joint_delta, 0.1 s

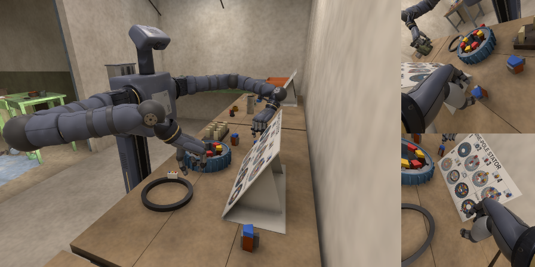R joints 96 84 -89 119 101 -59 -12, 449 -303 167, 0 0 -100, 70 71 0, 18, tips 15 24 125, 15 70 126, 6 43 74, -10 40 66, -21 39 60. L joints 93 45 -101 74 135 -85 -96, 529 222 106, -2 -5 -100, 50 87 -6, 20, tips 15 -22 124, 16 -71 126, 6 -44 74, -10 -41 66, -21 -39 60. Torso joints 624. Base. Camera 741 -792 505, -44 82 -36, 89 46 -4

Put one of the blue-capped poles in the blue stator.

R500500500500500500500501t500500500i500500500m500500500r500500500l500500500 L491497499496493506497501t500500500i500500500m499500500r500500500l500500500 B500500500
